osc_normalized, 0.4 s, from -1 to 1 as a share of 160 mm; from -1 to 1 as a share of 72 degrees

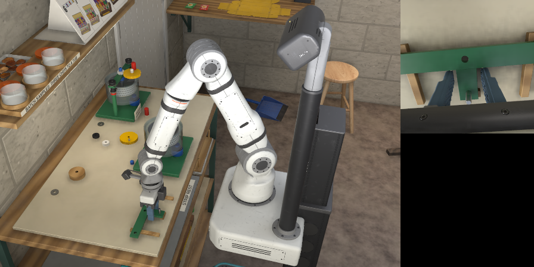R 367 167 30, 1 0 -100, 4 -100 0, 39. Base. Camera -55 1167 1166, 20 -78 -60, -97 -26 1

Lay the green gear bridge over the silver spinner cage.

[0.000, 0.000, 0.005, 0.000, 0.000, 0.000, 0.68, 0.000, 0.000, 0.000]
